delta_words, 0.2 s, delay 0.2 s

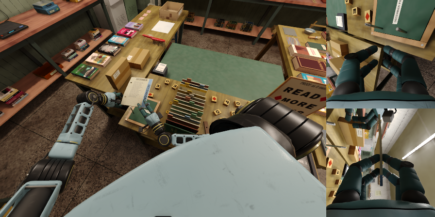R -111 497 314, -56 -17 81, -8 -96 -25, 0, tips 19 -6 129, 19 8 130, -19 7 130, -19 -7 130. L -274 590 402, 33 80 51, -14 57 -81, 11, tips 19 13 131, 19 -14 131, -19 -14 131, -19 14 131. Base. Head -30 60. Camera 738, 0 87 50, 100 0 0

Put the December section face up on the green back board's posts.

R left 16 down 88 near 10 tipnear 5 cw 7 tipleft 13t500526483i500460465m500462467r500538467 L right 0 tipaway 0 open 1t500500500i500500500m500500500r500500500 B500500500
